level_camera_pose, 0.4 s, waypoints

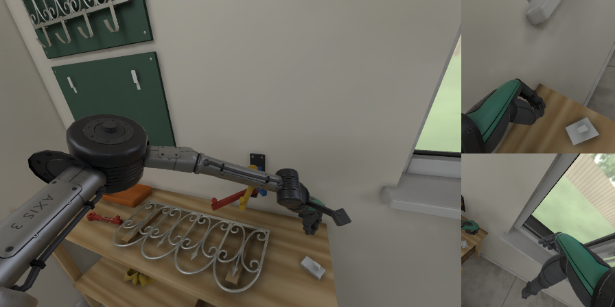R 441 -95 96, 0 100 0, 34 0 94, 96, tips 15 -12 123, 21 106 124, 4 106 125, -13 107 122, -28 104 102. L 198 420 364, 1 100 1, -77 1 -64, 0, tips 15 -41 124, 23 -50 125, 6 -50 125, -10 -41 61, -21 -40 55. Base. Head 21 14. Camera 468, -3 41 91, 100 7 0
R610476274500600500534500594096t500500500i500500500m500500500r500500500l500500500 L549605341501600501423501436000t500500500i500500500m500500500r500500500l500500500 B500500500 E500500

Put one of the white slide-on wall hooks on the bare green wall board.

L546599325500600501422501437037t500522500i501479500m500476500r500502503l500500502
